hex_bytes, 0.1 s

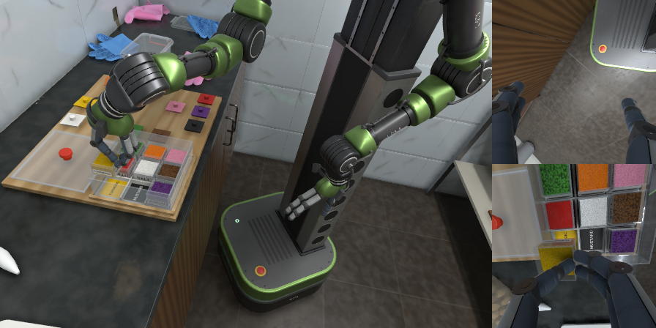R -230 541 520, -6 100 1, 99 6 -15, 0, tips 0 -7 144, 12 7 146, -12 7 146. L 278 751 563, -35 93 -15, 85 38 36, 126, tips 0 75 145, 12 -74 147, -12 -74 147. Base. Camera 1537, 9 71 70, 99 -12 0

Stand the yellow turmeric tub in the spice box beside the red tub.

8078068A6800800800FFF800800800800800800800800800800800800800800800000800800800800800800800800800800800800
